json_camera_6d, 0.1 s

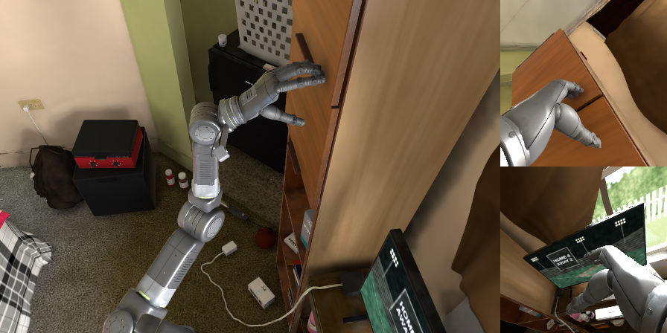R 151 451 679, 21 -38 90, 98 15 -16, 96, tips 15 -12 123, 21 106 124, 4 106 125, -13 107 122, -28 104 102. L 119 -133 788, 97 7 22, -21 63 74, 96, tips 15 12 123, 21 -105 124, 4 -106 125, -13 -107 122, -28 -104 102. Camera 1253, -1 -64 -77
{"right": {"position": [0.151, 0.451, 0.679], "rotation": [0.074, -0.912, -0.403, 0.975, 0.150, -0.161], "gripper": 0.096, "thumb": [0.015, -0.012, 0.123], "index": [0.021, 0.106, 0.124], "middle": [0.004, 0.106, 0.125], "ring": [-0.013, 0.107, 0.122], "little": [-0.028, 0.104, 0.102]}, "left": {"position": [0.119, -0.133, 0.788], "rotation": [0.082, 0.769, -0.634, -0.212, 0.635, 0.743], "gripper": 0.096, "thumb": [0.015, 0.012, 0.123], "index": [0.021, -0.105, 0.124], "middle": [0.004, -0.106, 0.125], "ring": [-0.013, -0.107, 0.122], "little": [-0.028, -0.104, 0.102]}}

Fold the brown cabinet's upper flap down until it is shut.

{"right": {"position": [0.152, 0.451, 0.679], "rotation": [0.075, -0.912, -0.403, 0.975, 0.151, -0.161], "gripper": 0.096, "thumb": [0.015, -0.012, 0.123], "index": [0.021, 0.106, 0.124], "middle": [0.004, 0.106, 0.125], "ring": [-0.013, 0.107, 0.122], "little": [-0.028, 0.104, 0.102]}, "left": {"position": [0.130, -0.131, 0.791], "rotation": [0.080, 0.767, -0.636, -0.230, 0.635, 0.737], "gripper": 0.096, "thumb": [0.015, 0.012, 0.123], "index": [0.022, -0.105, 0.124], "middle": [0.004, -0.100, 0.127], "ring": [-0.013, -0.107, 0.122], "little": [-0.028, -0.105, 0.102]}}
